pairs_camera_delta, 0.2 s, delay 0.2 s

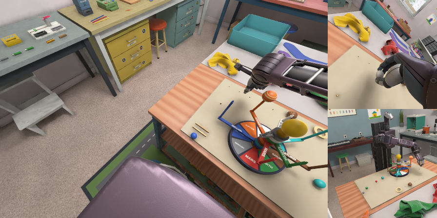R 364 -84 535, 1 53 85, 76 -55 34, 14, tips 12 26 104, 20 54 105, 5 53 105, -8 33 50, -18 33 45. Base. Camera 515, 0 -53 -85

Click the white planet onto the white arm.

position x=+59 y=+14 z=-80 rotation rx=-0.3 ry=+3.4 rz=+5.8 grip=-14 thumb thumb_x=+2 thumb_y=+14 thumb_z=-5 index index_x=-2 index_y=-8 index_z=-2 middle middle_x=+0 middle_y=-7 middle_z=-3 ring ring_x=+0 ring_y=+1 ring_z=-2 little little_x=+0 little_y=+1 little_z=-2 | base forward=+0 left=+0 turn_left=+0.0
